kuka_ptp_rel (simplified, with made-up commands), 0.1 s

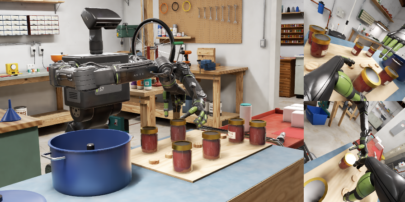R joints 92 20 -85 82 117 -70 -48, 459 37 1052, 1 -1 -100, -28 96 -1, 85, tips 15 -4 125, 24 96 126, 6 97 125, -10 41 66, -21 39 60. L joints 49 80 -76 112 165 -21 -26, 418 202 971, -10 -90 -43, -99 11 1, 96, tips 15 11 123, 24 -104 125, 7 -105 125, -10 -40 66, -21 -39 59. Torso joints 449. Base. Camera 1516 -1179 1383, -68 71 -17, 72 69 -3

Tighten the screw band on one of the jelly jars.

R: PTP_REL {A1 -0.42, A2 -3.86, A3 0.44, A4 -3.86, A5 1.45, A6 -4.55, A7 -7.13}
R: GRIP(85.0)
L: PTP_REL {A1 -0.11, A2 -0.09, A3 0.00, A4 -0.02, A5 0.05, A6 0.09, A7 -0.16}
SET_torso({t1 0.9})
